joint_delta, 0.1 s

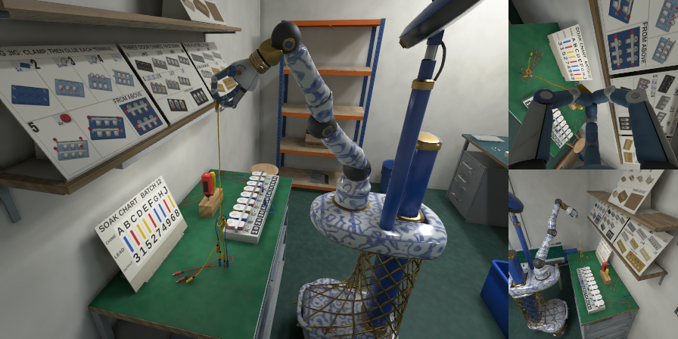R joints -51 41 -24 1 -13 99 75, 529 344 678, 76 0 -65, 47 -69 55, 1, tips 0 -9 130, 8 2 134, -9 2 134. Torso joints 590. Base. Camera 238 1093 837, 21 -88 -43, -97 -23 0

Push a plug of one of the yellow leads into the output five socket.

R485484494532494489507499t500503498i487496491m513496491 B500500500
